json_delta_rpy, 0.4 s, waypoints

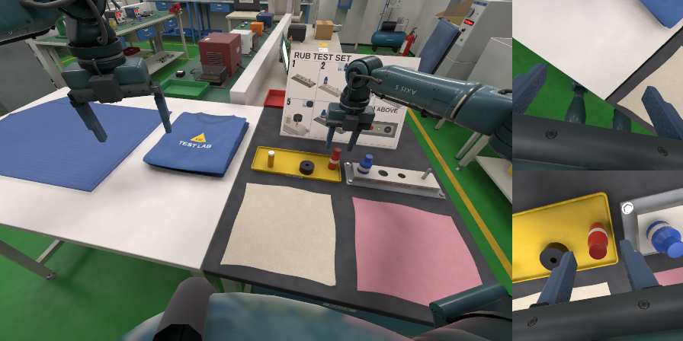R 538 -386 896, 0 0 -100, -44 -90 0, 51. L 510 119 1049, 0 0 -100, 0 -100 0, 110. Base. Camera 109 -20 1278, 70 -18 -69, -25 -97 0

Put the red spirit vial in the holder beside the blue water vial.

{"right": {"position": {"x": 0.7, "y": -1.0, "z": -51.3}, "rotation": {"roll": 0.3, "pitch": -0.5, "yaw": 0.0}}, "left": {"position": {"x": 0.2, "y": -0.1, "z": -0.2}}, "base": {"forward": -0.3, "left": 0.0, "turn_left": 0.0}}
